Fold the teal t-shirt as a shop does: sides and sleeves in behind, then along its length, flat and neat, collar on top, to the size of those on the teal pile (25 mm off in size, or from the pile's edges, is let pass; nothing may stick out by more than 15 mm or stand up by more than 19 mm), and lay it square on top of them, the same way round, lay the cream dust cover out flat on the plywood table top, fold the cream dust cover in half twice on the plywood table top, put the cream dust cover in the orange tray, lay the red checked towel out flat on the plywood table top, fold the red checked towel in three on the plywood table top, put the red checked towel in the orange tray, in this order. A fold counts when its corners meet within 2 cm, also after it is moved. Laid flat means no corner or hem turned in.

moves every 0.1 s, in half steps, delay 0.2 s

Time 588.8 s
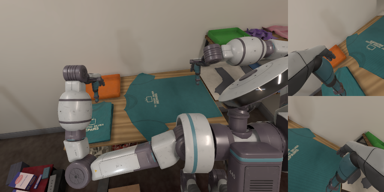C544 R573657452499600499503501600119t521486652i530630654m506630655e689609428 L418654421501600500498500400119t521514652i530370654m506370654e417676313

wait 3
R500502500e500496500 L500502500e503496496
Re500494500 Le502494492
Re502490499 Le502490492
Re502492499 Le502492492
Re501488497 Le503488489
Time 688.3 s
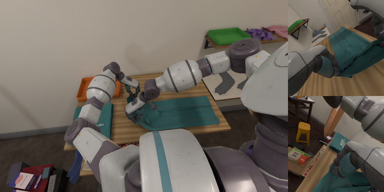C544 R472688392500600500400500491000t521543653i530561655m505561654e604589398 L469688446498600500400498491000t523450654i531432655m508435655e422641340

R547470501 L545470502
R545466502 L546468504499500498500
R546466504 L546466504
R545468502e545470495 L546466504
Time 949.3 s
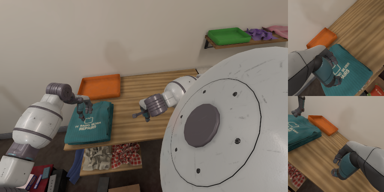C544 R489677387500600500475500597022t521536653i530579655m506579655e599632413 L397674393496597474486474404050t521477653i530407655m506407654e378633272

hold
B499501499
B499502498
B498502498
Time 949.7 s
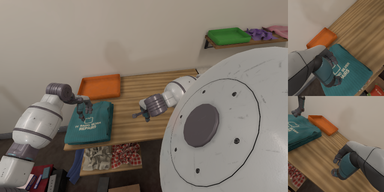C544 R489677387500600500475500597022t521536653i530579655m506579655e599632413 L398674393496597474486474404050t521477653i530407655m506407654e378633272

B498502498
B498502498
B497502498
B497502498
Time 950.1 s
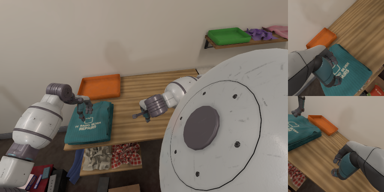C544 R489677386500600500475500597022t521536653i530579655m506579655e600632412 L398674393496597474486474405050t521477653i530407655m506407654e378633272

B497502497
B497503497
B497503497
B497503497
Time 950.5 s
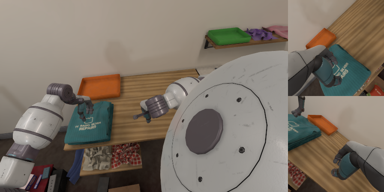C544 R490677385500600500476500597022t521536653i530579655m506579655e601632410 L399674392496597474485474405050t521477653i530407655m506407654e378633272

B496503496
B496504496
B496504496
B496504496
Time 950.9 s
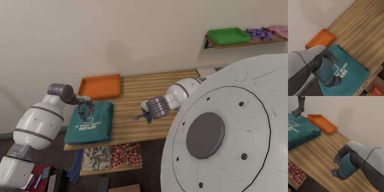C544 R492677383500600500477500597022t521536653i530579655m506579655e602632407 L401675392496597474484474405050t521477653i530407655m506407654e378633271

B496503496
B496503496
B496504496
B495504495
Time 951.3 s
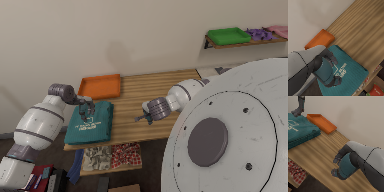C544 R493677382500600500478500598022t521536653i530579655m506579655e604632404 L402674391495597474483474405050t521477653i530407655m506407654e378633271

B495504495
B495504496
B496504496
B496504496
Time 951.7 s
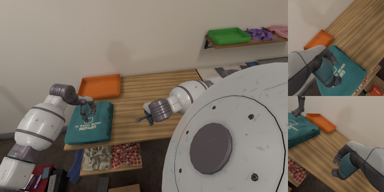C544 R495677380500600500479500598022t521536653i530579655m506579655e606632401 L404674390495597474482474405050t521477653i530407655m506407654e378633271

B496504496
B501499501
hold
hold
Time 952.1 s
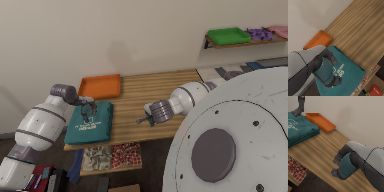C544 R495677378500600500480500598022t521536653i530579655m506579655e607632399 L405674390495597475481474405050t521477653i530407655m506407654e378633270

hold
hold
hold
hold
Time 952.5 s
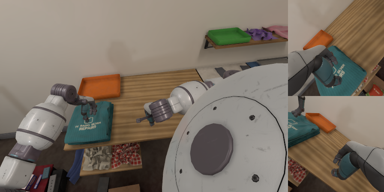C544 R495677380500600500480500598022t521536653i530579655m506579655e606632400 L404675391495596474481474405050t521477653i530407655m506407654e378633271

hold
hold
hold
hold
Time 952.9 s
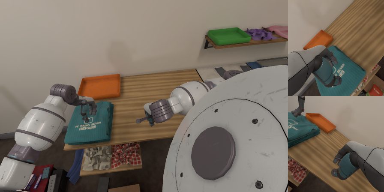C544 R495677379500600500480500598022t521536653i530579655m506579655e606632400 L404675390495597474481474405050t521477653i530407655m506407654e378633270

hold
hold
hold
hold
hold
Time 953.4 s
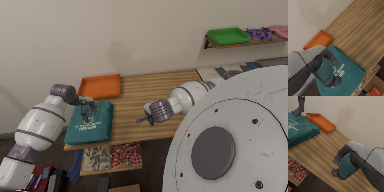C544 R495677379500600500480500598022t521536653i530579655m506579655e606632400 L404674390495597474481474405050t521477653i530407655m506407654e378633270

B502499502
B503497504
B504496504
B504497503
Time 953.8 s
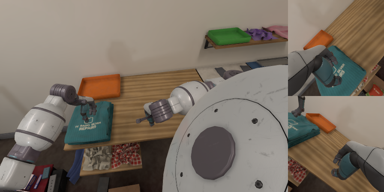C544 R494677380500600500479500598022t521536653i530579655m506579655e606632401 L403674390495597474482474405050t521477653i530407655m506407654e378633270

B496502498
B485507493
B471512488
B458516484
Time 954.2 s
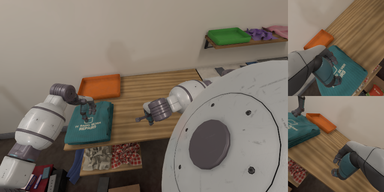C544 R495678380500600499480501598022t521536653i530579655m506579655e607632399 L404676391495596474481473405050t521477653i530407655m506407654e379633270

B449519480
B448519479
B453517481
B465513486
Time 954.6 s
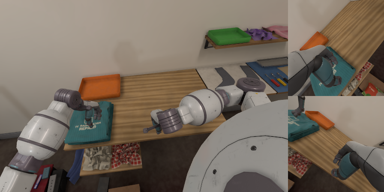C544 R508677361500600500485500599022t521536653i530579655m506579655e620632376 L417674377494597475477474406050t521477653i530407655m506407654e385633259

B481507492
hold
hold
hold
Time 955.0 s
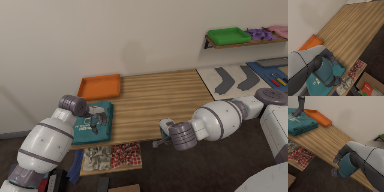C544 R514676351499600501487499599022t521536653i530579655m506579655e626632364 L424674369493597475474474407050t521477653i530407655m506407654e388633252

hold
hold
hold
hold
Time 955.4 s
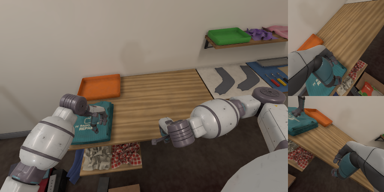C544 R513677353500600500487500599022t521536653i530579655m506579655e626632365 L423674371493597475474474407050t521477653i530407655m506407654e388633253

hold
hold
hold
R494500497t500498500i500502500m500502500 L490498487502498499500t500497500i500503500m500502500
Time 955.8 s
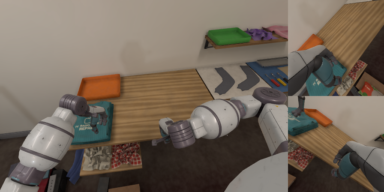C544 R513677353500600500487500599022t521536653i530579655m506579655e626632364 L423675371493597475474474407050t521477653i530407655m506407654e388633253

R486500496500498500500t500495500i500506500m500506500 L480500472t500494500i500506500m500505500
R475502493500494500500t500494500i500507500m500507500 L463504454504496500500
R467504491500492500500 L451504441506494499500t500496500i500505500m500505500
R456508488500492500500 L439504429508492498500t501493499i499506499
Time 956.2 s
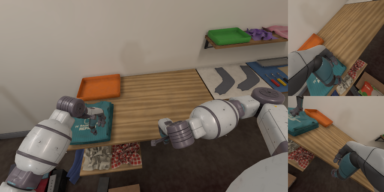C544 R511677352500600500485500599031t521532653i530584655m506584655e623633365 L420675366493597476475475406041t521472653i530411655m506411654e386634247

R450512484500492500500 L435508424510492497500t500501500i500501500m500501500e466502395
R446518485500492500500e443512513 L432512424510492497500t500497500i500503500m500501500e470498393
R444520486500490500500 L432514428508492498500t499502500i500498500
R441522485500490500500 L435514433508492498500t500501500
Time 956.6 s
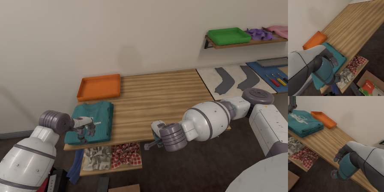C544 R501680349500600500480500598035t521530653i530586655m506586655e613636368 L407676351496598483480482404035t522469653i530415655m506413654e379635226

R440524483500490500500 L436518439508492498500
R439526481500492500500e437518506 L435520442508492498500
R436526481500492500500e436516504 L437522448510492497500
R434530480501490502500e436518501 L439526452508492498500
